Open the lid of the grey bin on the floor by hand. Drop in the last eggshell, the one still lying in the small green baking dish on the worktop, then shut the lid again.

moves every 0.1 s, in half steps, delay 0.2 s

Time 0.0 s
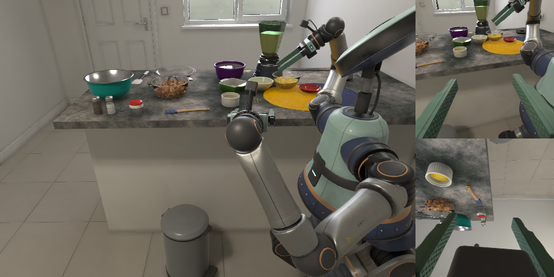C529 R571575528424564511485499401080e649585562 L533577424525522594597493477080e554621345

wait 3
R501498501499498501500
R503498503497496503500
R503498506497494503500e499520510
R503498506496492504500e502522507
R503496506497490506500
R504496507497488506500e492530514
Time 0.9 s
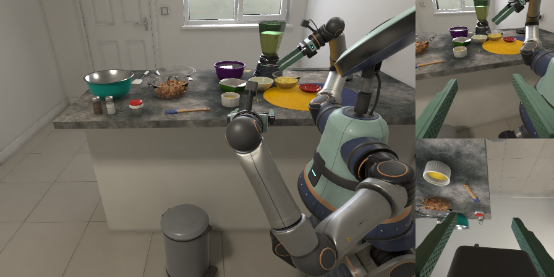C529 R571575529422562506489496401080e649589564 L533577424525522594597493477080e554621345

R504496507496486507500e490532513
R504494504496484510500e488538516
R503492503496482510500
R503492503499480510500e478536517
R503492500499478510500e476534516
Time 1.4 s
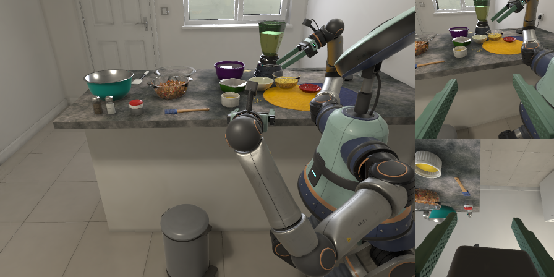C529 R572573530418556493504493400080e645598568 L533577424524522594597493477080e554621345

R503492497500476511500e471534516
R500490494503474514500
R500488492505472515500
R500484489507472515500e457524517
R500482483509470517500e448516517
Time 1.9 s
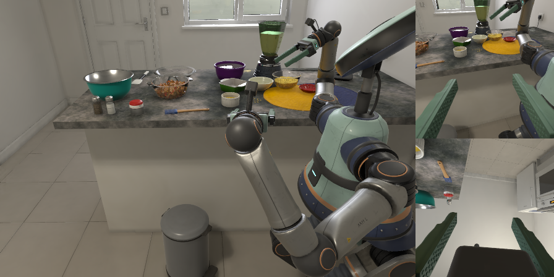C529 R573571529415546473528496404080e636607573 L533577424524522594597493477080e554621345

R501480479512470517500e445510514
R501478476516470518500e446502510 Le500502503
R502476472519470521500e446494510
R506474467522470521500e452486507
R509474467523470519500e451478505
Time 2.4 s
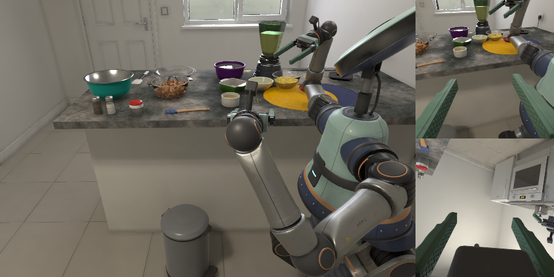C529 R573565523419537455553515416080e622609576 L533576424524522594597493477080e554622346

R506472462526472519500e452470501
R489478445529472514500e445456494
R454494423528472499500e440440490
R427514408528476485500e436432483
R419534403528480480500e439428474
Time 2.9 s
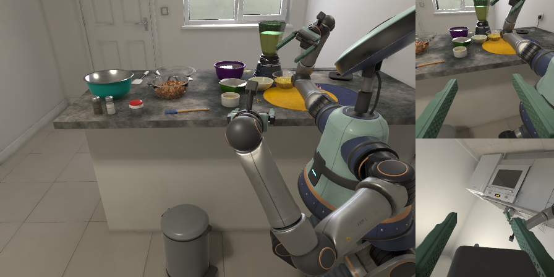C529 R570560510429541443570539440080e607599575 L533577424524522594597493477080e554622345

R421546403529482478500e441430469
R430556408529486478500e445434464
R437566415529490481500e450438460
R446574423529490484500e455442457
R450578433531492485500e461444454
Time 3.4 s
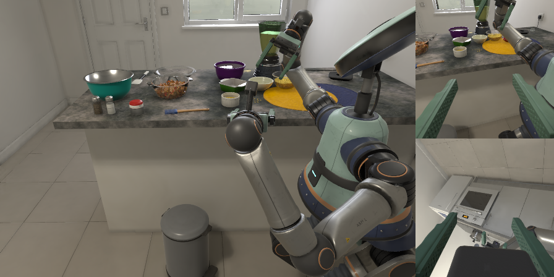C529 R550572485448569449585537463080e592580566 L533577424524522594597493477080e554622346

R456580444531494488500e465448453
R462580456529496489500e471454453
R467580468529498489500e476458452
R470574477528498491500e479462452
R473570485525498494500e482464455
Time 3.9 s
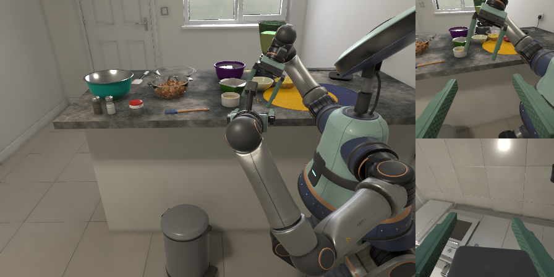C529 R539594471460586470591535478080e582566553 L533577424524522594597493477080e554622346

R477564492524500495500e486468459
R480558498523500497500e488474461
R482550502520500497500e491478463
R485542505517502497500e494482469
R487534507514502500500e494486475
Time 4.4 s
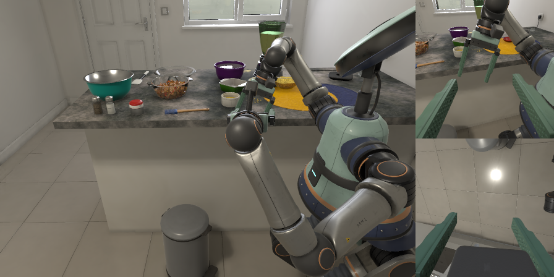C529 R533610469464593490593534487080e578558542 L533577424524522594597493477080e554622346

R490528507511500500500e497488480
R492520506508500500500e498490484
R496512504506500500500e498494490
Re500498494
hold
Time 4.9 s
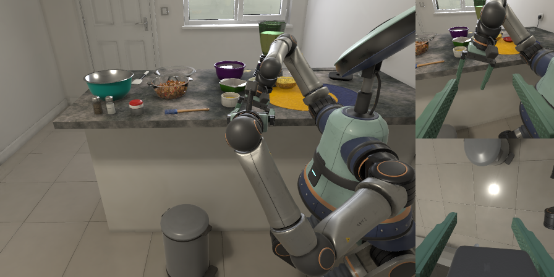C529 R530617470465594499593535490080e577555537 L533577424525522594597493477080e554622346

R500500500
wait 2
R471530486494508489500
R441558474487514479500
R426576468481518476500
R424578466480520478500
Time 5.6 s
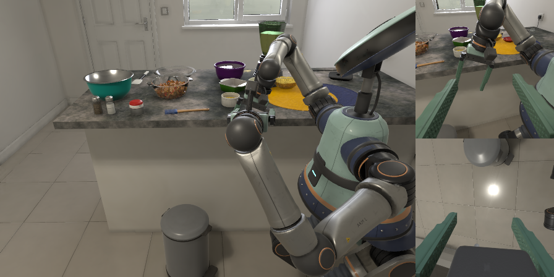C529 R526621469470595498594529485080e571558534 L533577424524522594597493477080e554622346

R424582464481520479500
R423588462480518481500e436560463
R427586463478518482500
R430586463478520485500
R433590460477520486500
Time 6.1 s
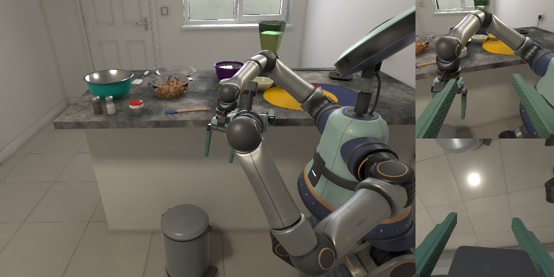C529 R506643459489598484594505465080e553574525 L533577424524522594597493477080e554622346

R435592460477518486500
R437594462476518491500
R440596462473518494500
R444598463472518495500
R447602463470520496497
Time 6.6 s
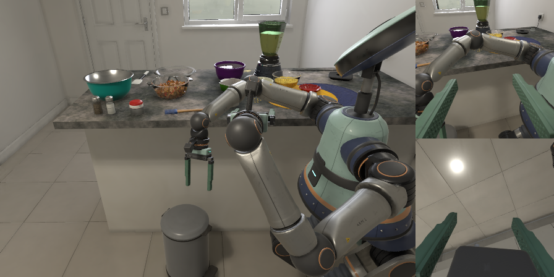C529 R489668449497594465586484451080e542598516 L533577424524522594597493477080e554622346

R454602464468520502500
R461602468465520505497
R467596477465520508500
R474588484466522509497
R481580491466522512500
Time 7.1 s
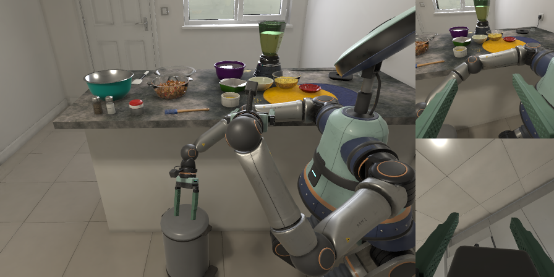C529 R477695439491579440576467444075e542627509 L533577424524522594597493477080e554622346

R487572499468522513500
R492566509469524515500
R495556517472526515496
R496548527473530513500
R498540531476532513500
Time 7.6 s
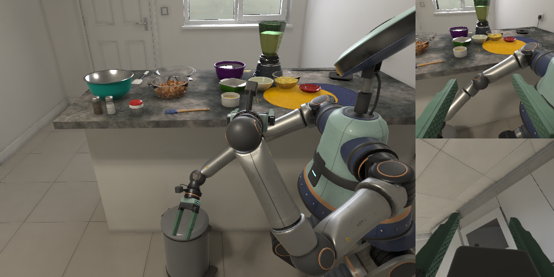C529 R473715438469556423568457441069e552650509 L533577424524522594597493477080e554622346

R498532537478532512500
R498526542479532510496
R500520547482534510500
R501514548482536507500
R504510554480536506500
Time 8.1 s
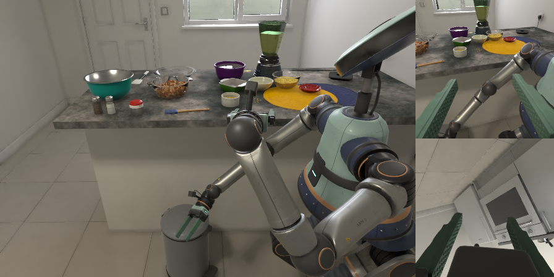C529 R472724448441534427554450433064e566666513 L533577424525522594597493477080e554622346

R507508556480536506496
R508504558480536503500
R513502559480534500500
R516502562479534496500
R520500563477534495496
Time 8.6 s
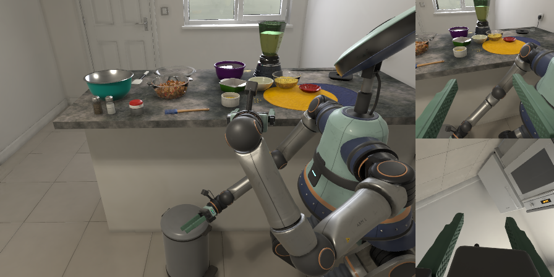C529 R474726463418520446533439428060e582676513 L533577424525522594597493476080e554622346

R524500565477532492500
R528500563476530491500
R531498557474530486500
R535500553474528481496
R538500550475524479500
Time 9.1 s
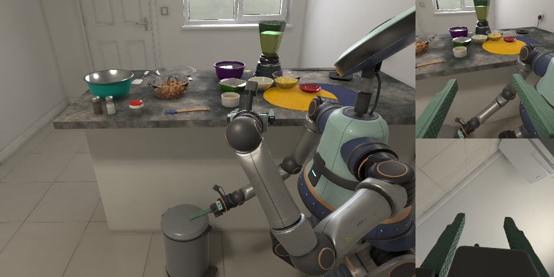C529 R480726480407518468507423437056e599682512 L533577424525522594597493476080e554622346

R539502549475522479500
R542504543475522477500
R543506539475520474500
R543506533477518472500e541496512
R543506533478516471497e537496510
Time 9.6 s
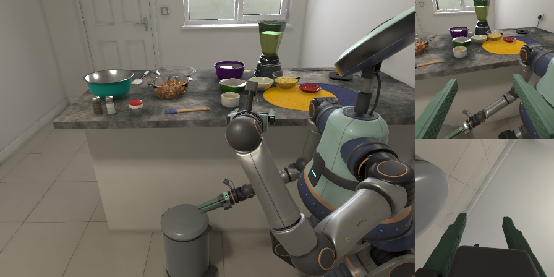C529 R491727493407532483477412458052e614683516 L533577424525522594597493476080e554622346

R544506529480516469500e534496511
R544508526478516468500e529496514
R547508523479514467500e521494512
R543508519482512469500e517494511
R527504512490508482500
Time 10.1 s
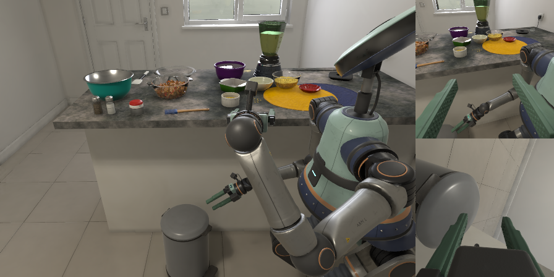C529 R503728502417555488448417482049e622681519 L533577424524522594597493477080e554622346

hold
hold
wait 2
R500502497
R500508500e499508501 L500508500e501506496
R500522500e499522501 L500522500e501520496
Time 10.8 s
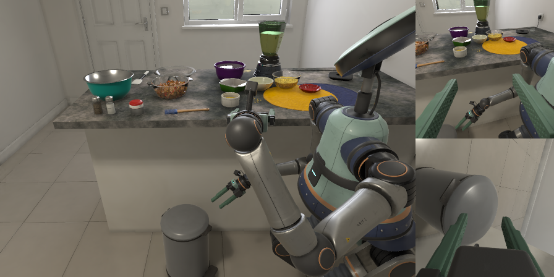C529 R507729504423563487438422490049e624681520 L533577424524522594597493477080e554622345

R500536500e499536501 L500536500e501534499
R500548500e499542499 L500546500e501546499
R500552500e497542500 L500552500e503550497
R500548500e497542500 L500548500e501546499
R500540500e500542500 L500540500e500542500
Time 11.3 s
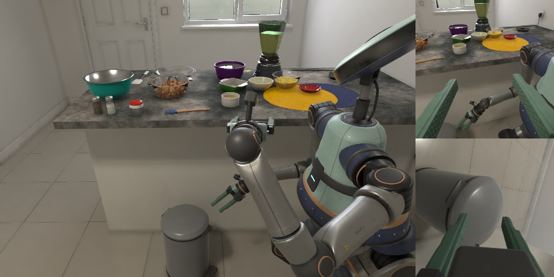C529 R507738504423563487438422490049e623690520 L533585424524522594597493477080e555631345

R500540500e500542500 L500540500e499542501
R500542500e499542499 L500542500e500542500
R500542500e499542499 L500542500e500540500
R500538500e500542500 L500540500e500540500
R500536500e500542500 L500538500e499538501
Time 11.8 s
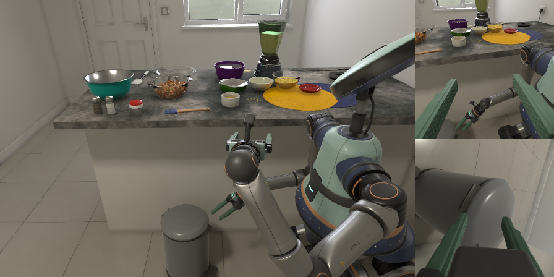C529 R507750504423563487438422490049e623701520 L533597424524522594597493477080e555643345

R500530500e501542501 L500530500e496532504
R500518500e501528501 L500516500e496520504
Re500510500
hold
hold
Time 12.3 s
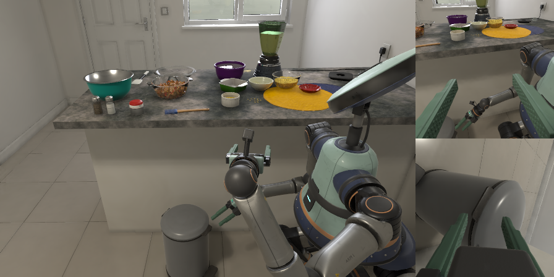C529 R507757504423563487438422490049e624709520 L533605424525522594597493476080e554649345

hold
R499504499
R486526495
R472546492
R462544491
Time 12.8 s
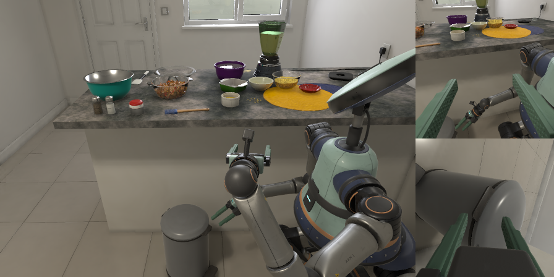C529 R507758504423563487438422490049e622709520 L533605424524522594597493477080e554649345

R460532492
R463518492499500499500
R469504495
R482482499494504500500
R492462503490510499500
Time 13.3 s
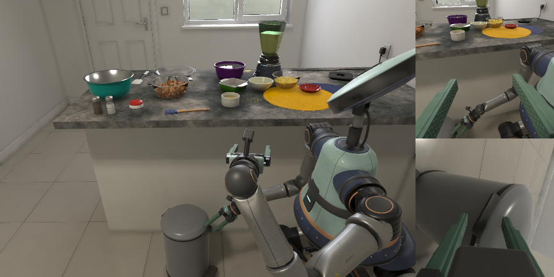C529 R497767501423563487438422490049e611710518 L533605424524522594597493477080e554649345

R483440509484514499500e498502487
R471426516482516499500e487502488
R461410521480518500500
R459402522480518500500
R457396525480516503500
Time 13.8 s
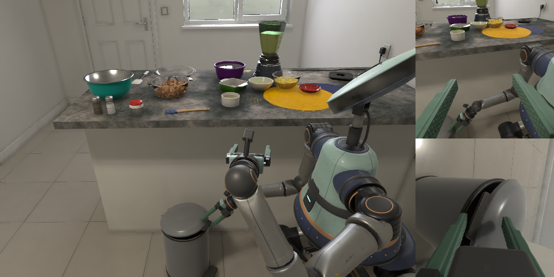C529 R493754503424563487436424507050e609711515 L533605424524522594597493477080e554649345

R455400526482516502500e453494497
R450406529482516502500e440490496
R441410532480516500500e431486500
R437420540480516500500e422478506
R432426543480516500500e420472506
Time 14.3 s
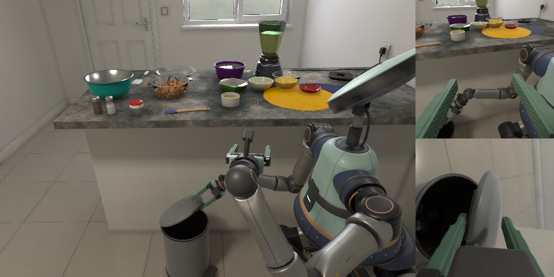C529 R481728510421560487439427530050e595708515 L533605424525522594597493476080e554649345

R426434546480516500500
R423442548479518499500
R419450550479518499500
R416460550477518501500
R415472549475520501500
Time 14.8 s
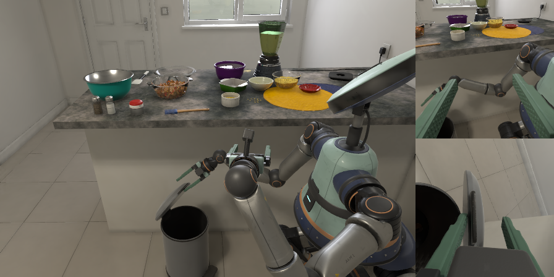C529 R461710522420559488444435552050e573698518 L533605424524522594597493477080e554649345

R416480547473522499500
R427490538476518499500
R441500530479516499497
R455508521484514499500
R468510513489510497500
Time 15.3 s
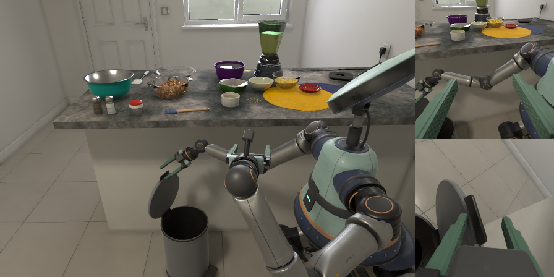C529 R440704534418556488455451574049e555680520 L533605424524522594597493477080e554649345

R483506506493506499500
R494502503
hold
hold
hold
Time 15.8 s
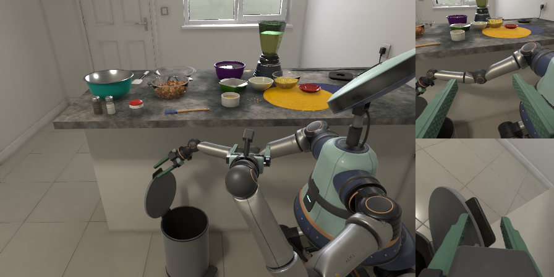C529 R434705536418556488459457581046e551673521 L533605424524522594597493477080e554649345

hold
R520480511
R537458519499502501500
R524450504496512510500
R495456479492522517500e512534459
R472468460488526521500
R459480453488526524500
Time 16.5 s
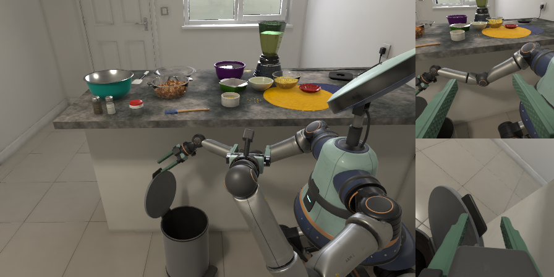C529 R439697537415552492466457584046e556682518 L533605424525522594597493477080e554649345

R454486447485524524500
R453484444482524524500 L500500500
R453478444482526522500
R453468442478524517500
R458452446473524510500
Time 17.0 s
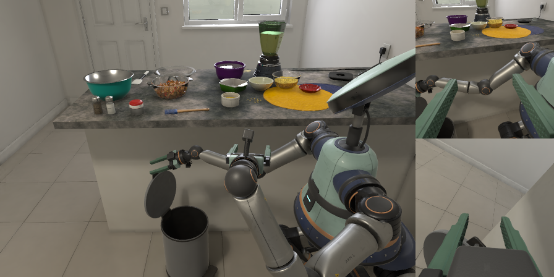C529 R428692524406533507495466594046e553680502 L533605424525522594597493477080e554649345

R465440453473524502500
R477428464473522494500
R490424482473520485500
R501428499476520482500
R509438505480516483500
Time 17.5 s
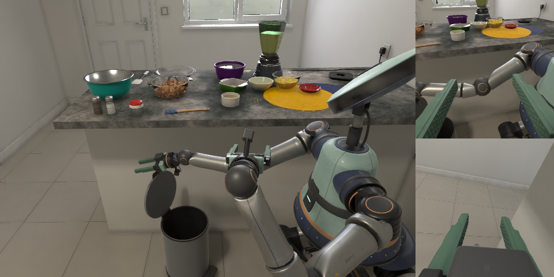C529 R419676512407533519516490598046e544660490 L533605424524522594597493477080e554649345

R507464507488510489500
hold
R501504501
hold
hold
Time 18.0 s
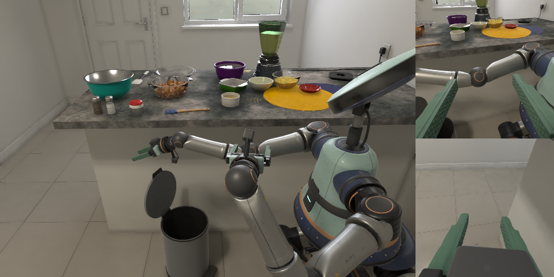C529 R420666513413544523525500597046e542652491 L533605424524522594597493477080e554649345

R500500500
R500492500e500488494 L500492500e500492500
R500480500e500474494 L500480500e501480499
R500464500e499462499 L500466500e501466499
R500456500e499456501 L500456500e500456500
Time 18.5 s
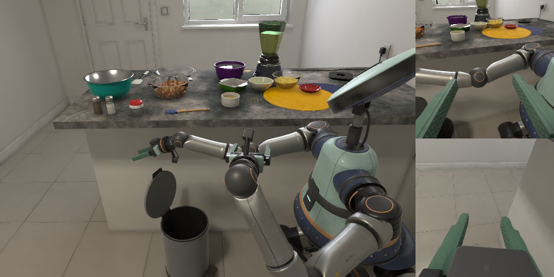C529 R420664513413544523525499597046e542649490 L533603424525522594597493476080e554647345

R500446500e499450501 L500446500e497448503
R500444500e500450500 L500444500e497448503
R500452500e500454500 L500454500e500454500
R500456500e500456500 L500456500e500456500
R500458500e500458500 L500458500e501458499
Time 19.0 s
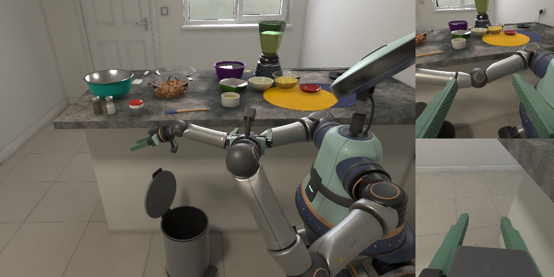C529 R420650513413544523525499597046e542636490 L533589424525522594597493477080e554634346

R500462500e500460500 L500460500e501460499
R500462500e500458500 L500460500e501460499
R500456500e500456500 L500456500e500456500
R500456500e500456500 L500456500e500456500
R500462500e500458500 L500462500e501460499
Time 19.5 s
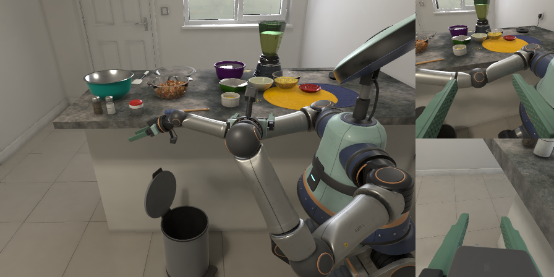C529 R420639513413544523525499597046e542625490 L533578424524522594597493477080e554623345

R500474500e500466500 L500474500e503470497
R500486500e500482500 L500486500
hold
hold
hold
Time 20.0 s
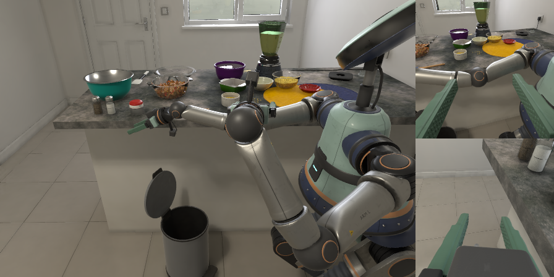C529 R420633513413544523525499597046e542618490 L533572424524522594597493477080e554616345

hold
R513472512488508492500
R526446528480516483500
R538434542478520479500
R549448550478522479496
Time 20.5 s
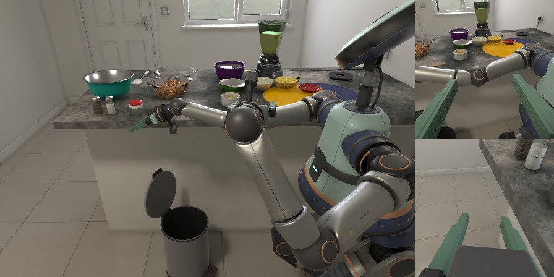C529 R422627515417550524531505595046e541613491 L533572424525522594597493477080e554616345

R558456561478524482500
R568464571476526485494
R572474578479526488500
R577482579480528489496
R577488579480528492500
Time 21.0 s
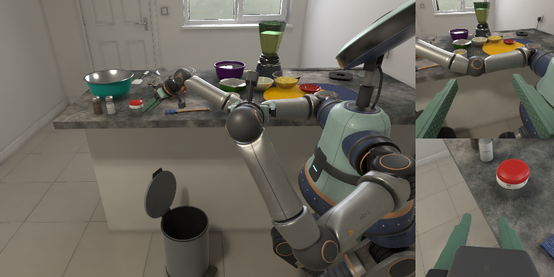C529 R439616533432568528552518583039e540606493 L533572424525522594597493476080e554616345

R578492580480530495497e500498503
R578496577483530495500
R578494575483530495497
R580496579483532495500
R581494577482532496496
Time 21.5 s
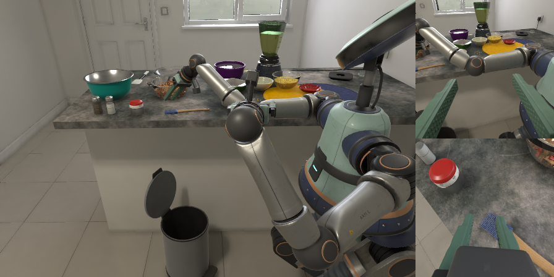C529 R460614554444576532573528562029e540605495 L533572424525522594597493476080e554616345

R582494576483534498500
R579494573484534496497
R577494570484534496500
R578492569484534496497
R579492568484534496500
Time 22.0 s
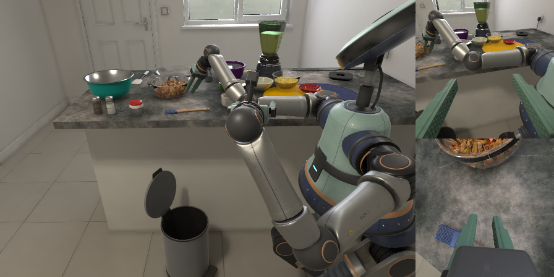C529 R482613574456583534589534531022e540603504 L533572424525522594597493477080e554616345

R578492566484534499500
R576492565484534499500
R575492563486534497500
R576492562486534497500
R575490561486534497500
